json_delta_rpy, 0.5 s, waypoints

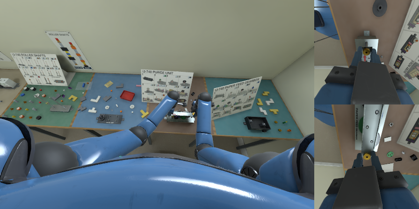R 489 -267 918, 0 0 -100, 96 29 0, 28. L 491 -78 918, 0 0 -100, 98 -21 0, 28. Base. Camera 97 3 1726, 50 2 -87, 5 -100 0

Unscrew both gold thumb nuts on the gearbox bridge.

{"right": {"position": {"x": -0.4, "y": -0.1, "z": 0.6}, "rotation": {"roll": -0.1, "pitch": 0.4, "yaw": -62.7}}, "left": {"position": {"x": -0.4, "y": 0.1, "z": 0.2}, "rotation": {"roll": 0.0, "pitch": 0.0, "yaw": -62.7}}}
